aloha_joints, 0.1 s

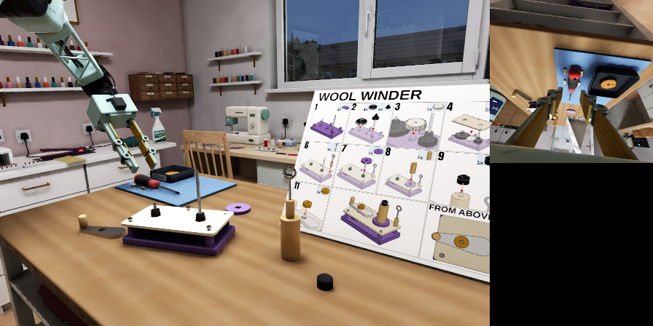R joints -37 73 41 -28 100 -38, 841 426 81, -14 -68 -72, 98 -20 -1, 48. Torso joints 160. Base. Camera 208 -296 270, 84 49 -22, 50 -87 -4
[-0.652, 1.281, 0.724, -0.480, 1.749, -0.662, 0.27, 0.160, 0.000, 0.000, 0.000]

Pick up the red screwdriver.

[-0.658, 1.292, 0.711, -0.497, 1.757, -0.660, 0.27, 0.160, 0.000, 0.000, 0.000]
